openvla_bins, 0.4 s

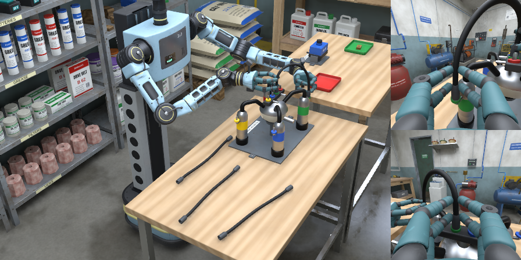R 333 -198 1996, 93 14 -33, -36 50 -79, 7, tips 18 -12 131, 19 11 131, -19 13 131, -19 -13 131. L 493 -188 2091, 5 51 -86, -99 11 1, 7, tips 18 11 131, 19 -12 132, -19 -14 131, -19 12 131. Base. Camera 1179, -5 -84 -54

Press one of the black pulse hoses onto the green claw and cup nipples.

128 129 128 128 128 128 114 128 95 138 128 171 145 128 169 145 128 85 145 128 129 128 128 128 128 117 128 161 138 128 84 145 128 84 145 128 170 145 128 128 128
